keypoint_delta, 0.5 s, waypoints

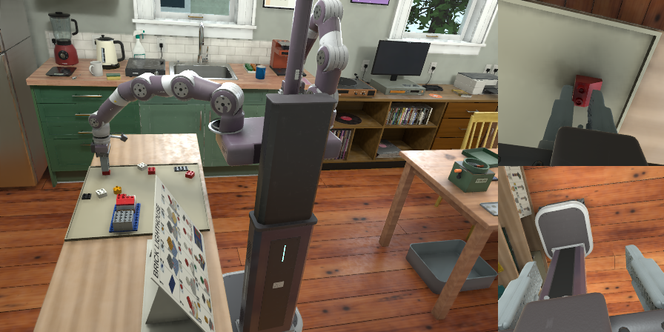R 237 563 1559, 0 100 0, 96 0 28, 94. L -560 824 1344, 0 100 0, -23 0 97, 19. Base. Camera 866, 4 50 87, 100 -8 0

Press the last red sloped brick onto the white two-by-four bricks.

R500500500500500500500500500 L499504500505500482497500519 B500500500
